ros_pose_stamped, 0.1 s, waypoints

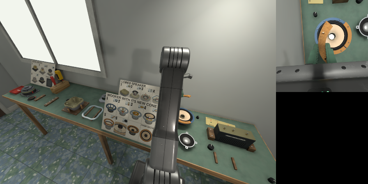R 666 -65 240, 0 -42 -91, -100 -1 0, 16. Base. Camera -85 30 758, 76 27 -59, 34 -94 0
pose: {position: {x: 0.6658, y: -0.0653, z: 0.2404}, orientation: {x: 0.695, y: -0.686, z: 0.151, w: 0.152}}
gripper: {position: 0.0165}
base: {forward: 0.0000, left: 0.0000, turn_left: 0.000}

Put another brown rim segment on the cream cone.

pose: {position: {x: 0.6836, y: -0.0957, z: 0.1820}, orientation: {x: 0.702, y: -0.704, z: 0.078, w: 0.075}}
gripper: {position: 0.0092}
base: {forward: 0.0001, left: -0.0007, turn_left: 0.000}
